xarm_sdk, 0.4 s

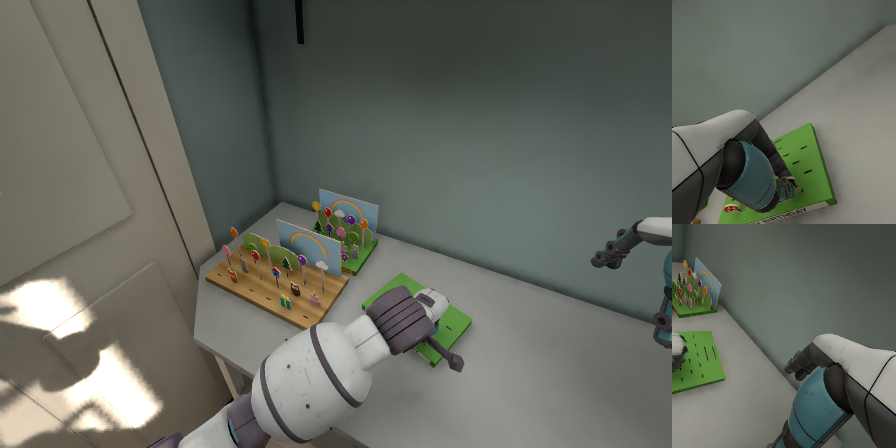R 546 -391 323, 0 0 -100, 100 0 0, 119, tips 21 -14 152, 30 130 154, 6 130 155. L 616 -135 64, 13 -5 -99, -88 46 -14, 0, tips 22 -50 153, 25 -68 155, 9 -55 79. Base. Head 7 37. Camera 187 11 684, 79 10 -61, 13 -99 0
right.set_servo_cartesian([545.9, -390.9, 323.2, 180.0, 0.0, 90.0])
right.set_gripper_position(850)
right.move_thumb(21.3, -13.5, 151.9)
right.move_index(30.0, 129.6, 153.6)
right.move_middle(5.7, 130.2, 154.5)
left.set_servo_cartesian([615.6, -134.9, 64.3, -171.7, 0.8, -117.5])
left.set_gripper_position(0)
left.move_thumb(21.7, -49.8, 152.8)
left.move_index(24.9, -67.5, 154.6)
left.move_middle(8.9, -55.4, 78.5)
base.move(0.0, 0.0, 0.0)
head.move(7.3, 37.4)

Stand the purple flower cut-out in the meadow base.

right.set_servo_cartesian([546.0, -391.0, 323.0, 180.0, 0.0, 90.0])
left.set_servo_cartesian([615.9, -136.5, 56.3, -171.8, 0.8, -117.0])
left.move_thumb(24.2, -60.9, 149.0)
left.move_index(26.5, -56.7, 150.9)
left.move_middle(8.9, -55.4, 78.4)
